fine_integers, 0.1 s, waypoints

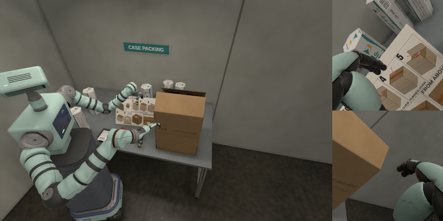R 590 -237 545, 36 22 -91, 77 48 42, 81, tips 12 -31 89, 17 110 90, 4 111 90. L 531 381 326, -3 -7 -100, -43 -90 7, 81, tips 13 19 99, 17 -91 103, 3 -94 103. Base. Camera 590 -771 1157, 12 76 -64, 99 -16 0
59021,-23711,54503,14011,25138,5528,8060,1249,-3132,8917,1745,10978,8977,364,11091,9043,53116,38074,32615,29921,-6750,-142,8060,1251,1924,9866,1727,-9117,10291,311,-9427,10269,0,0,0

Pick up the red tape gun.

59015,-23695,54500,14051,25143,5498,8060,1308,-3131,8823,1744,10978,8979,367,11091,9039,52484,42944,33013,29644,-6156,-208,8060,1252,1381,10115,1727,-8069,10533,311,-8273,10511,-22,51,-8
